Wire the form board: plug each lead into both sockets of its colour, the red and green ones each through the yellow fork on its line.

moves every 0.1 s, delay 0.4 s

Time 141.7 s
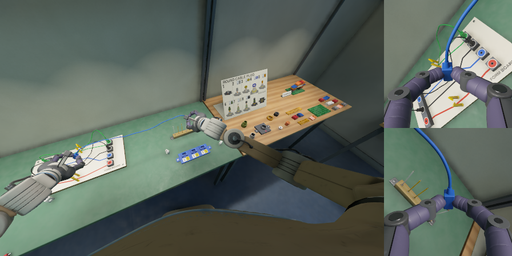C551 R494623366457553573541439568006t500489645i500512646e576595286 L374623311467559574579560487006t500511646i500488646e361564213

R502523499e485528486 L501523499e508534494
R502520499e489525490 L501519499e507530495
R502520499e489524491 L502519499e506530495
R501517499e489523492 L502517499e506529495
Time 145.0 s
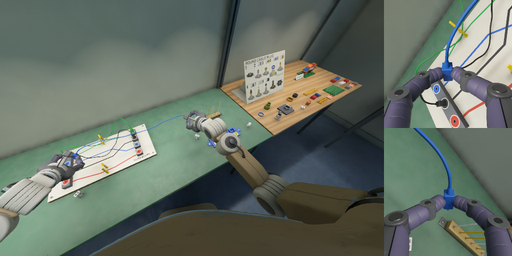C551 R494623366458553573542439568006t500489645i500512646e560604269 L374623310467559574579560487006t500511646i500488646e371578204

B496553489
B497550490
B497546491
B497540492
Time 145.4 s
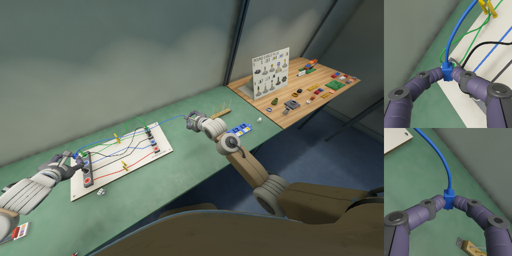C551 R494623366458553573542439568006t500489645i500512646e563604270 L374623310467559574579560487006t500511646i500488646e374578204

B498534493
B498528494
B498522495
B499514497
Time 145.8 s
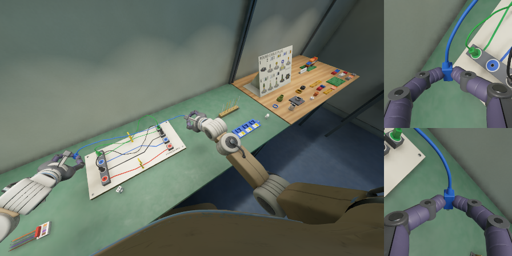C551 R495623366458553573542439568006t500489645i500512646e563604270 L374623310467559574579560487006t500511646i500488646e374578204

Ri500465478 B500508499
hold
hold
hold
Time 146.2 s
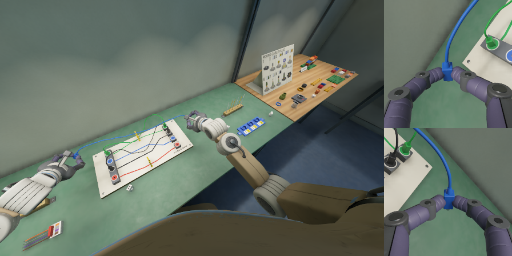C551 R495623366458553573542439568006t500489645i500512646e561604270 L375623311467559574579560487006t500511646i500488646e373578204

hold
hold
hold
hold
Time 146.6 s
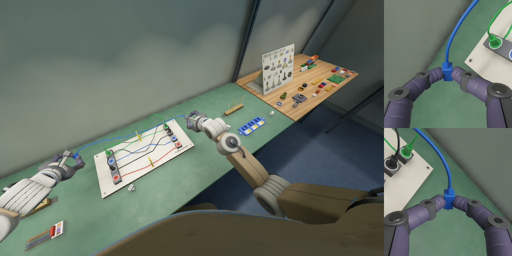C551 R494623366458553573542440568006t500489645i500512646e560604269 L374623310467559574579560487006t500511646i500488646e371578204

R501509498501500499500 L501508498499500502500
R501520497501500498500 L501519497499500503500
R501528497501500497500 L501527496498500504500
R500532497501500496500 L501532496498500505500
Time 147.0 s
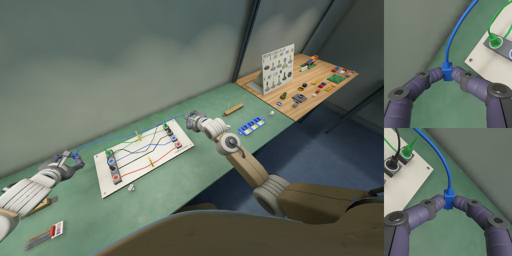C551 R494623366458553573542439568006t500489645i500512646e560604269 L374623310467559574579560487006t500511646i500488646e371578204

R500535496502499496500 L501535496498501505500
R499532495502499497500 L502532497498501503500
R494522494499500501500 L506520500497504498500
R488511492497500506500 L511509504497508492500
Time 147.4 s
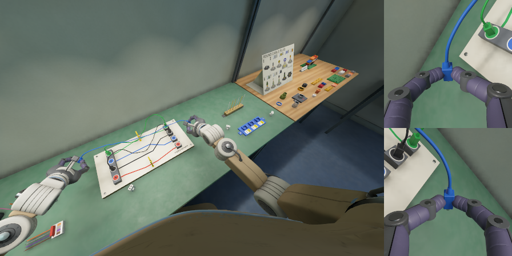C551 R494635365460554574539437567006t500489645i500512646e560605268 L374635309464559572576564485006t500511646i500488646e378586203

R486501491496500509500 L514501506497510487500
R485498491495500511500 L515497506497510485500e478480510
R486496492494500512500 L514495506497511485500e479480512
R488496493494499512500 L512495506498512485500
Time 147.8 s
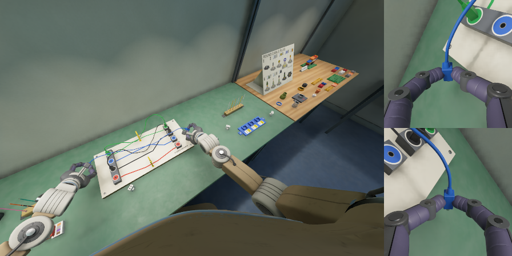C551 R491646363459554574539437568006t500489645i500512646e557605267 L376645310471562572576561478006t500511646i500488646e379588204

R490496494494498512500 L511495505499512485500
R492497495494498512500 L509496503500512485500
R493497495494497512500 L507496503502512486500
R493497496493497512500 L507497504502513486500
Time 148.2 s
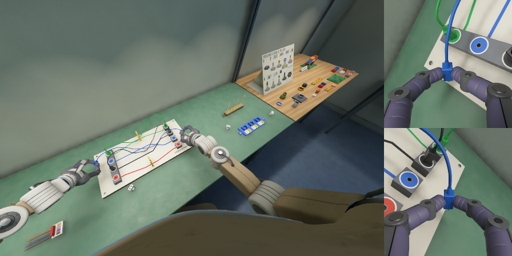C551 R485645360451552570548449572006t500489645i500512646e555605265 L382645313493568573582545465006t500511646i500488646e373582207

R494497497493497512500 L507498504502513486500
R494497497494497513500 L506498504503512486500
R495498496493497513500 L507498504503512486500
R494498496493497512500 L507497504503512486500
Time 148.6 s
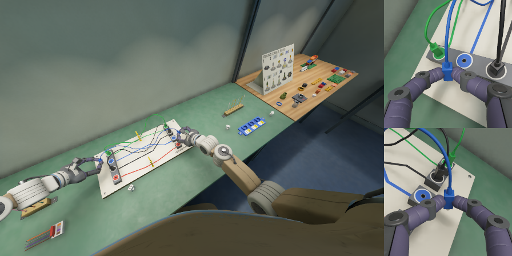C551 R480644357438548562553468578006t500489645i500512646e554605266 L387644315525565572582525449006t500511646i500488646e369577213

R494497496494497511500 L507498503502511487500
R495497496495497511500 L507498503502510488500
R497498497496497509500 L506497502502508490500
R498498498497498506500 L504497501501506494500
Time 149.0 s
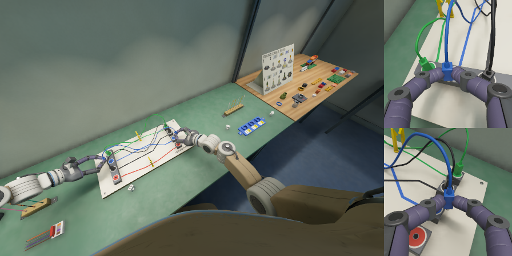C551 R476644356427541555554486583006t500489645i500512646e554604269 L390644317550554567575511435006t500511646i500488646e369579222

R500498498498499503500 L502497500
L501497500500501499500
Li500537476
hold
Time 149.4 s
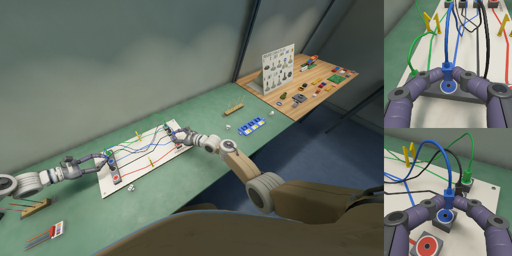C551 R474643355420535549552499585006t500489645i500512646e554602272 L392643318566544561568502426006t500511646i500488646e371578234

hold
hold
hold
hold
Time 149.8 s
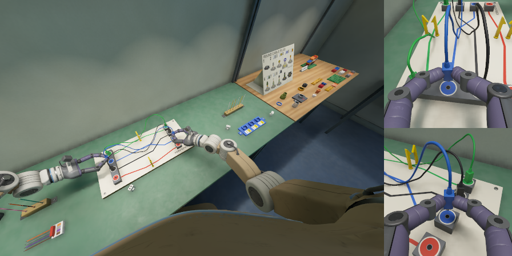C551 R474643354420535549552500586006t500489645i500512646e554602272 L392643318567543561567501426006t500511646i500488646e371578236

R500505499 L501504498
R500510499 L500509498
R500510499 L501508499
R501507499 L501506499
R501505499 L501504498
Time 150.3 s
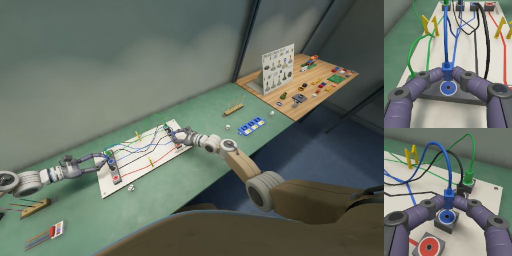C551 R474643355420535549552500586006t500489645i500512646e554602273 L392644318567543561567501426006t500511646i500488646e371578237

R501504499 L502503498
R500504499 L503504499
R500506499 L502506499
R500507500 L502507499
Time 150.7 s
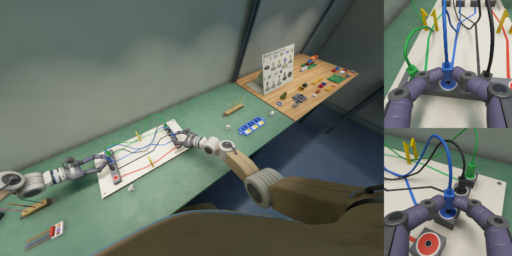C551 R474648354420535549552500586006t500489645i500512646e553601275 L391648318567543561567501426006t500511646i500488646e373579240

R500508499 L503508499
R501508499 L503508499
R500506499 L503506500
hold
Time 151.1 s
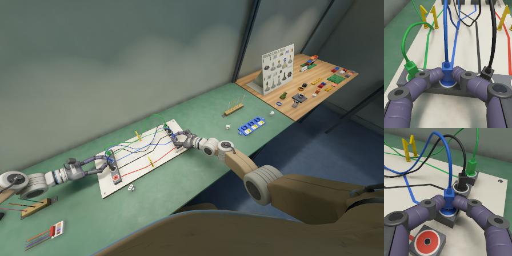C551 R473650355420534549552499585006t500489645i500512646e552600277 L391649319567543561567502426006t500511646i500488646e374579243

Lt500475486i500535478
hold
hold
hold
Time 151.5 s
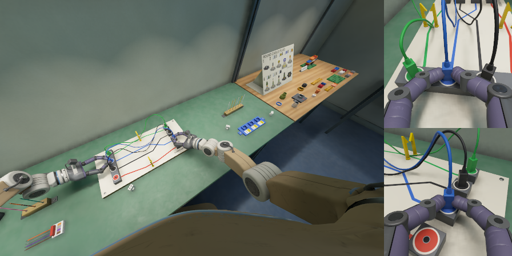C551 R473651356420533549552499586006t500489645i500512645e551599279 L391651319567542561567502426006t500511646i500489646e375580246

hold
hold
R501501499 L502501499
R501498499 L501498498
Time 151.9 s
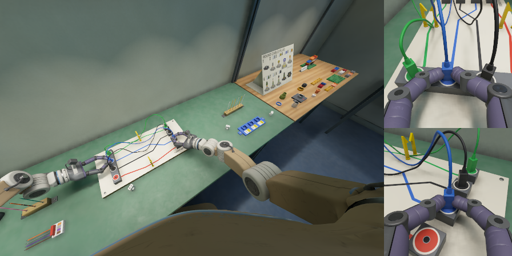C551 R473651356420533549552499586006t500489645i500512645e551599280 L391651319567542561567502426006t500511645i500488646e375580246

R501498499 L501497498
R501497499
hold
L501497499
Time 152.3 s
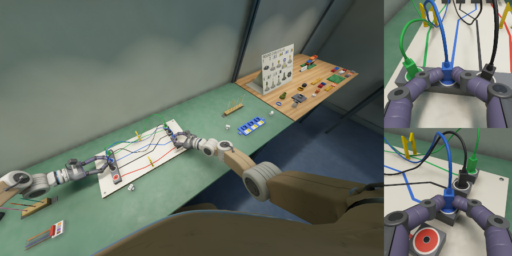C551 R473651355420534549552500586006t500489645i500512645e552599278 L391650319567543561567502426006t500511645i500488646e374579244

hold
hold
R501500499 L501499498
R501502499 L501501498
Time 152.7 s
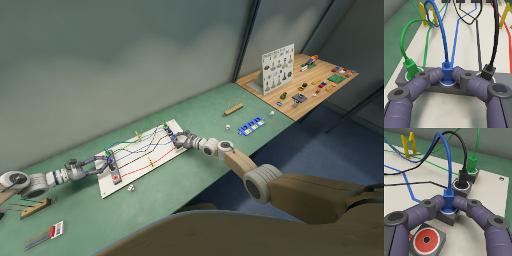C551 R473651355420535549552500586006t500489645i500512645e552600277 L391650318567543561567501426006t500511646i500489646e374579243

hold
hold
Rt500517492i500473485 Lt500481491i500528485
R501500499t500506498i500490496 L502499499t500493497i500510496
Rt500499500i500501500 Lt500501500i500499500
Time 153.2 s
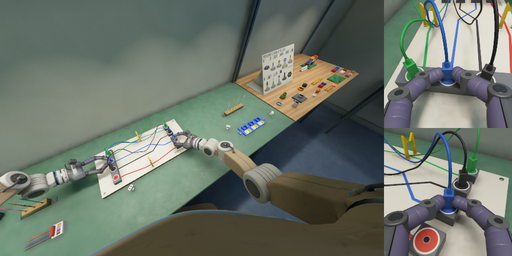C551 R473651355420534549552499586006t500489645i500512645e552599278 L391650318567543561567502426006t500511645i500488646e374579244

R502499499t500497500i500503500 L501498498t500503500i500497500
R505495497498500497500t500495500i500504500 L498494495498500503500t500505500i500495500
R509489494496500494500t500494500i500506500 L495488492495500506500t500507500i500493500
R515480490494500491500t500494500i500504500 L490479487492500508500i500495500
R519472488492500488500t500497501i500503501e513508486 L488471484490500511500t500503500
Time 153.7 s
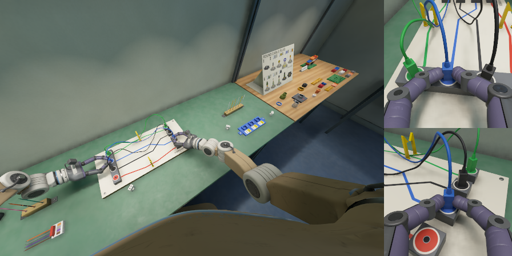C551 R473651355420534549552500586010t500487646i500514646e552600277 L391650318566543561567502426010t500513646i500487647e374579243

R522463489492500486500e512503496 L489462487490500513500
R524459493493500486500 L496458494491499512500
R531466503497500488500 L511465508496499510500
R536476511502500490500 L526476523501498507500
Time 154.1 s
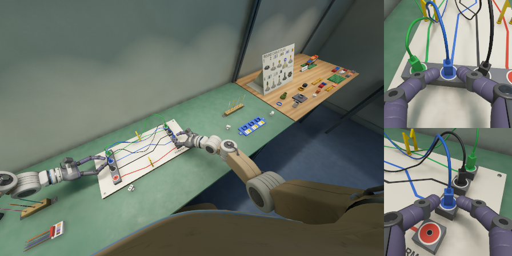C551 R477647352423544546552500586020t500481646i500518646e555603271 L388646315563552558567501426022t500520646i500481647e370577235

R537483516504499493500 L534483532504498505500
R535490516505499495500 L536489533505498504500
R534491516506499496500 L537492533506497504500
R535491516506499496500 L537493533507497504500
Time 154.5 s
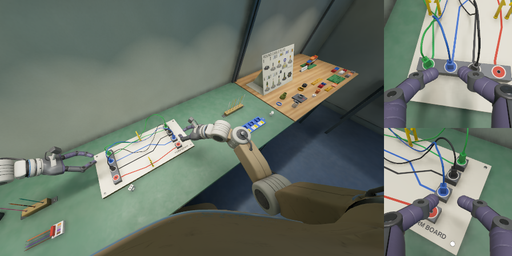C551 R490631351435563543552496585023t500480646i500520647e562603273 L388630315549570552568506427023t500520646i500480647e363568228

R534492517506499496500 L536492533507497504500
R535492517506500496500 L537492534507497504500
R533493516505500496500 L535493532506497504500
R531492515505499496500 L533493530505498504500
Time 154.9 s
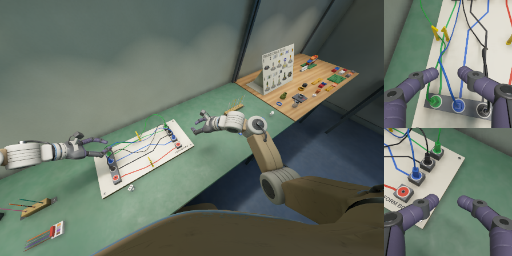C551 R506627358440564547550484585023t500480646i500520647e569601277 L403626330542569559570516431023t500520646i500480647e369576236

R524494511504499497500 L526494523504498503500e516506521
R517496507503500498500 L518496515503498502500
R509496503 L509497507
L503498502501500500500
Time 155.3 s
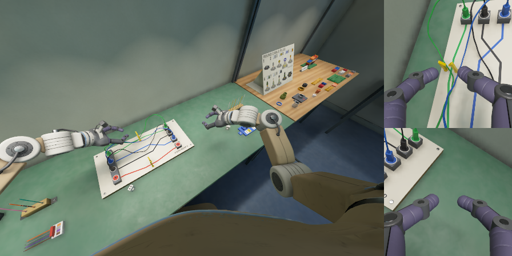C551 R520624366444564553549474583023t500480646i500520647e577598281 L418624346536565567572526436023t500520646i500480647e378582247

L500499499
L500499498
hold
hold
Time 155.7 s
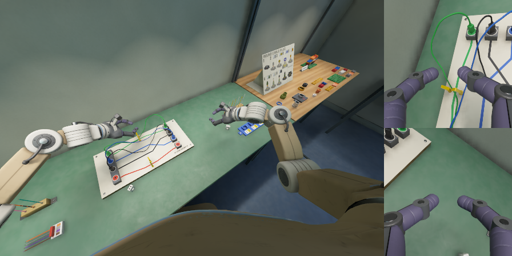C551 R526622369445563555547470583023t500480646i500520647e579597281 L424622352533564570572530438023t500520646i500480647e381583251

L500498499
L499498499
R500498499
hold
R500499499
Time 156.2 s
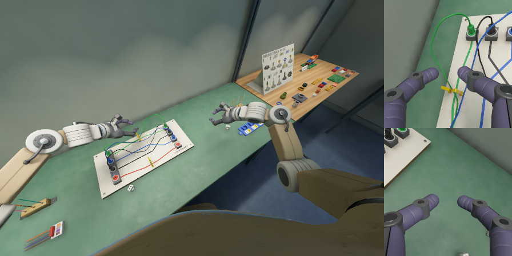C551 R526622369445563555547470583023t500480646i500520647e579597281 L424622352533564570572530438023t500520646i500480647e381583251

R500499499
B499502501
B497507504
B493513509
B490520513
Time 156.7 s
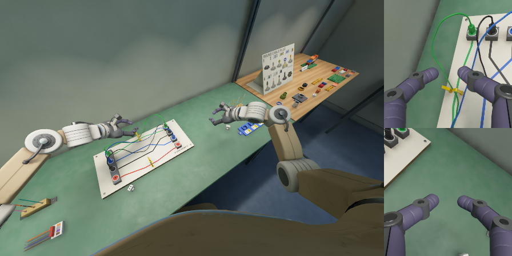C551 R526622369445563555547470583023t500480646i500520647e579597281 L424622352533564570572530438023t500520646i500480647e381583251

B487528518
B483534522
B480539525
B478544528
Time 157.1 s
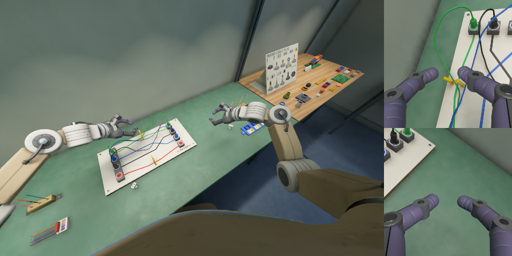C551 R526622369445563554548470583023t500480646i500520647e579597281 L424622351533564569572530438023t500520646i500480647e381583252

B475548531
B474550533
B472554535
B472553535
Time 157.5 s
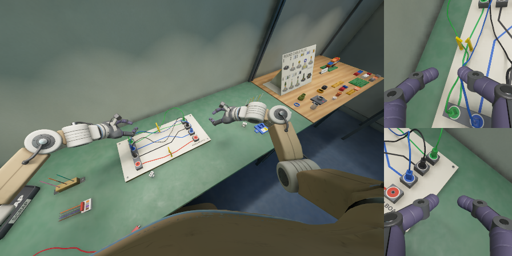C551 R526622369445563554547470583023t500480646i500520647e578597281 L424622351533564570572531438023t500520646i500480647e380583250

B472554536
B473553535
B473553534
B474550532
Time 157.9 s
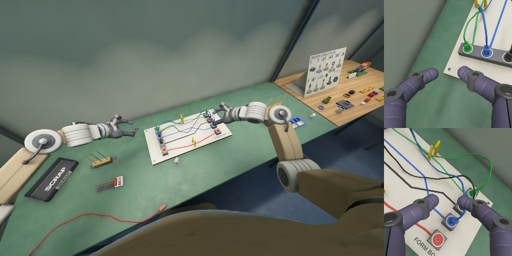C551 R526622369445564555547470583023t500480646i500520647e579597281 L424622352533564570572530438023t500520646i500480647e381583251

B477545529
B479542527
B482535523
B484531520
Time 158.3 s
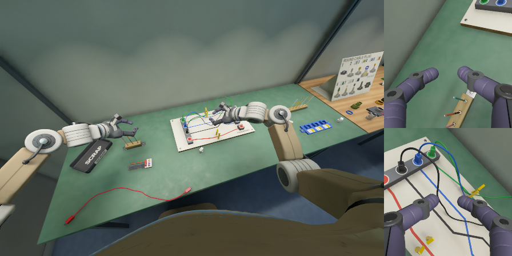C551 R526622369445564555547470583023t500480646i500520647e580597282 L424622352533563570572530438023t500520646i500480647e382583251

B488524516
B491518512
B495510507
hold
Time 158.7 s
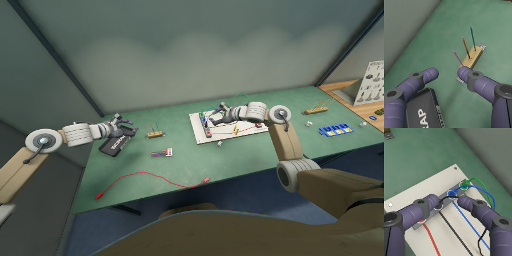C551 R527622369445564555547470583023t500480646i500520647e580597282 L424622352533564570572530438023t500520646i500480647e382583252

hold
hold
hold
hold
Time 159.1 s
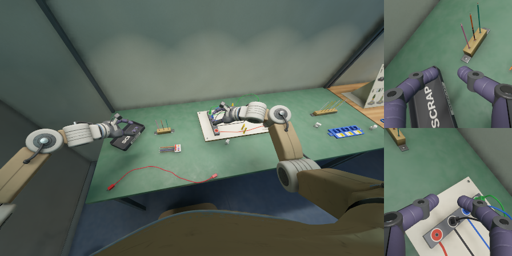C551 R527622369445564555547470583023t500480646i500520647e580597282 L424622352533564570572530438023t500520646i500480647e382583252

hold
hold
hold
R501496499 L501496499
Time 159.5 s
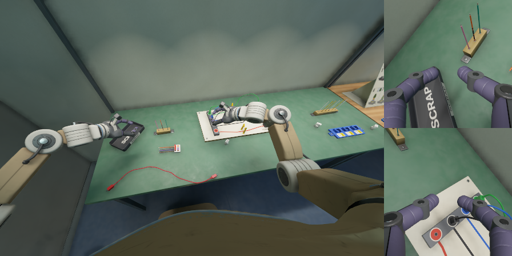C551 R526622369445563555547470583023t500480646i500520647e579597281 L424622352533564570572530438023t500520646i500480647e381583251

R500490499e501491502 L500490499e506497501
R500483499e501482501 L500483499e509492500
R501477499e501477502 L501477499e508486501
R501473498e501476504 L501473498e507483502
R501473498e501476503 L500473499e506482502
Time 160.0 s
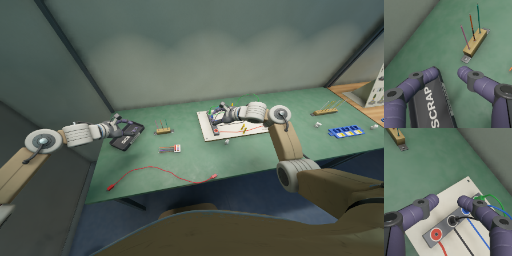C551 R526622369445563555548470583023t500480646i500520647e579596282 L424622352533564570572530438023t500520646i500480647e382583251

R500476499e501477502 L500476499e505482502
R500479499e500479502 L501479499e505483502
R500479499e500479502 L501479499e505483502
R500479498e500479501 L500479499e504482502
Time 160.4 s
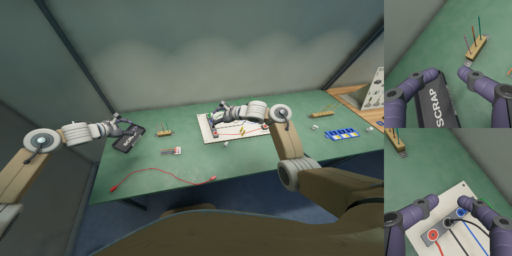C551 R526620369445563555548470583023t500480646i500520647e580595282 L424620352533564570572531438023t500520646i500480647e384585251

R501480498e500479501 L500480498e504482501
R501479499e500478501 L500478498e505482502
R501478499e500478502 L501477499e505482502
R500478499e500478502 L501479499e506483502
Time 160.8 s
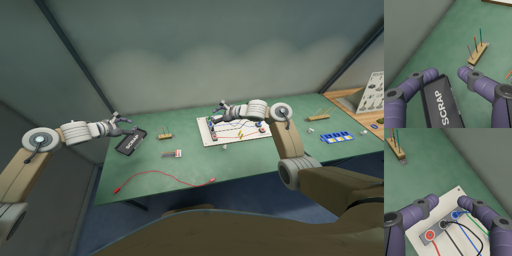C551 R526620369445563555547470583023t500480646i500520647e580595283 L424620352533564570572530438023t500520646i500480647e386586251

R500483499e500480500 L500483499e507484501
R501489499e501485499 L500489499e507489500
Le505497501
R500498498
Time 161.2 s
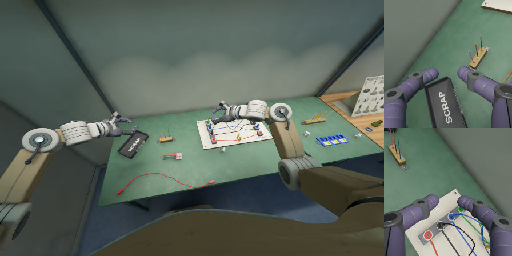C551 R526621369445563555547470583023t500480646i500520647e580595283 L424620352533564570572531438023t500520646i500480647e388588251

hold
hold
hold
R500503492500498497500 L498503492498500502500
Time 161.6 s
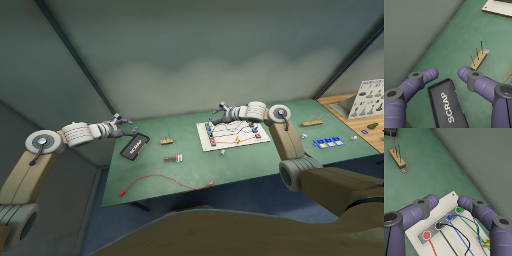C551 R526623370445564555547470583023t500480646i500520647e581596282 L424622352533564570572530438023t500520646i500480647e390590251

R500509484500496493500 L496509485496500505500
R500514476499494490500 L493515478493500507500
R499518472499492488500 L491519473491501509500
R499522468499491486500 L490521470491501510500
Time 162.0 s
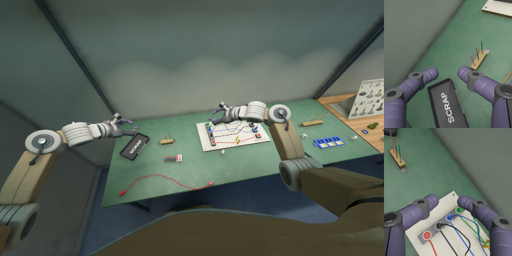C551 R526623368446564554546469583023t500480646i500520647e581597281 L423623351533565569572530437023t500520646i500480647e389590250

R499524466498491485500 L490523469490501510500
R498524465498491484500 L489524468489500511500
R498524465499490484500 L490524468489500511500
R499523466499490485500 L490523469489501511500
